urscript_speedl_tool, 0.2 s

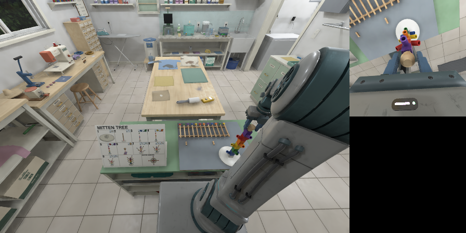R 390 468 372, 0 100 0, 96 0 -26, 42. Base. Camera 1605, 0 72 69, 100 0 0

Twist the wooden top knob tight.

speedl(in_tool([0.001, 0.000, 0.000, 0.00, 0.00, -1.87]), a=5)
rq_move(158)
set_base([0.000, 0.000, 0.00])
